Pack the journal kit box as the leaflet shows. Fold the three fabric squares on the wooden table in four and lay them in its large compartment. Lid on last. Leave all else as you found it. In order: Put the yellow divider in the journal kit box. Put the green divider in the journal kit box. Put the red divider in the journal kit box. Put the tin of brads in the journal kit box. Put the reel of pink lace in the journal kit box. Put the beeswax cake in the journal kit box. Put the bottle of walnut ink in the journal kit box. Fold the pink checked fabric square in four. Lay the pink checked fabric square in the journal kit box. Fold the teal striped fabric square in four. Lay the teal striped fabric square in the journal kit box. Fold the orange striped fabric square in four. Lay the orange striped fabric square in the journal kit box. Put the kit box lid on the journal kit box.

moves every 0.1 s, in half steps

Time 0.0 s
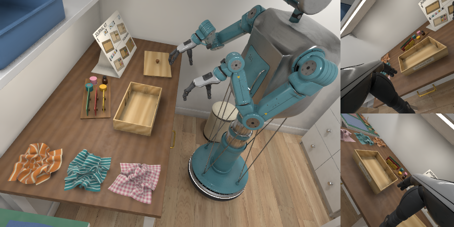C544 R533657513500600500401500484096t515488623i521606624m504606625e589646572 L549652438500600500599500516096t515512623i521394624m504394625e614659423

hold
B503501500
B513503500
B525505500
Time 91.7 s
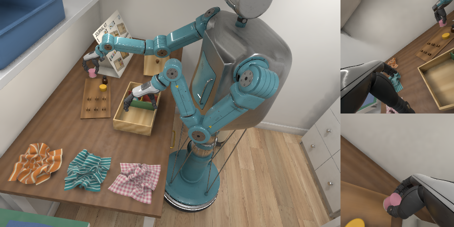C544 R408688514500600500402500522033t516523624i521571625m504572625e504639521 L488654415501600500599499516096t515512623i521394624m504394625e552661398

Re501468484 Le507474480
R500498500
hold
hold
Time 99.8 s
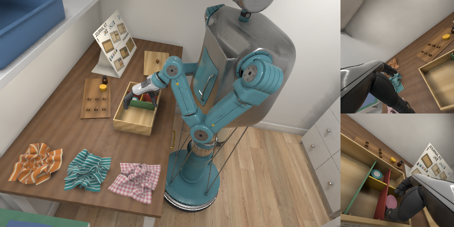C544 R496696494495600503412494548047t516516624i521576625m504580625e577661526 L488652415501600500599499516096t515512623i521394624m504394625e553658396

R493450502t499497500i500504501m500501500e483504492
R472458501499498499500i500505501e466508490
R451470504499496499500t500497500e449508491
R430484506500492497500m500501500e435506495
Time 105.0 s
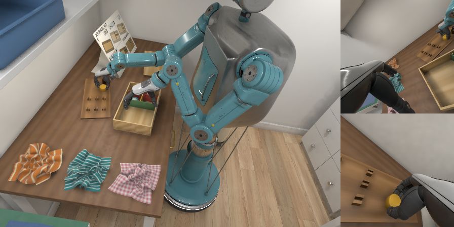C544 R425705501500600500404500527035t515521624i522571626m504572625e518649517 L488652415501600500599499516096t515512623i521394624m504394625e553658396

hold
hold
R500492500
R500482500
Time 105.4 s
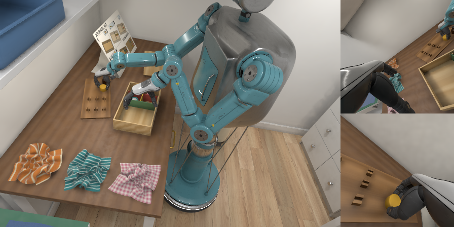C544 R425704501500600500404500527035t515521624i521571625m504572625e519649517 L488652415501600500599499516096t515512623i521394624m504394625e553658396

R500466500
R500452500
R501436499
R507428498e495496517
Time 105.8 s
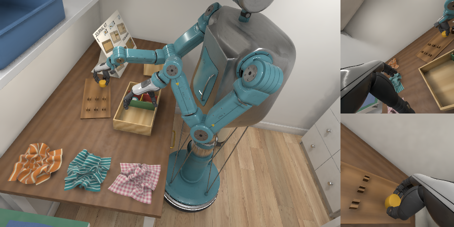C544 R425694501500600500404500527035t515521624i521571625m504572625e519649518 L488652415501600500599499516096t515512623i521394624m504394625e553658396

R526440492500502500500
R550462483500506500500t500508499i500495499
R572484477500508500500t500509499i500494499m501497499
R582496472500510500500
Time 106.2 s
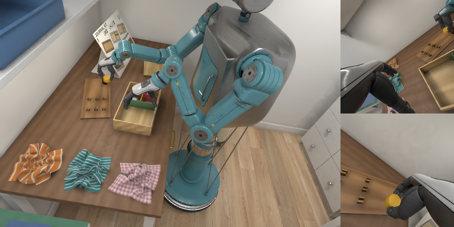C544 R435685498499600500405499530035t515521624i521571625m504572625e524653520 L488652415502600500599499516096t515512623i521394624m504394625e553658396

R586500470501510499500t500509498
R588502469501510499500m500497499e549522512
R589502470500510500500e548518516
R588502472500510500500e551518503
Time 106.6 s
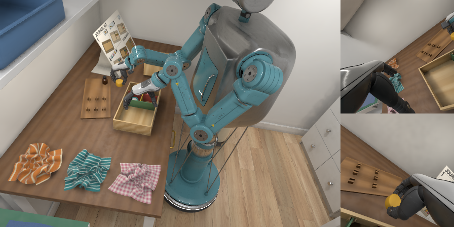C544 R453685492498600500407498537035t515521624i521571625m504572625e536658522 L488652415502600500599499516096t515512623i521394624m504394625e553658396

R589502470501510499500e555520490
R588502469501512499500e544514499
R588502469500512500500e537510507
R588502472500510500500e543510501
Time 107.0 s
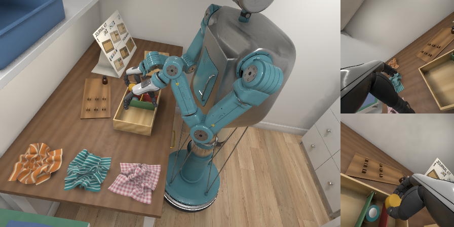C544 R472685485498600501411498545035t515521624i521571625m504572625e546661522 L488652415502600500599499516096t515512623i521394624m504394625e553658396

R589502470501510499500e549510490
R588504469501510499500
R576512472500508500500
R560522479500508500500
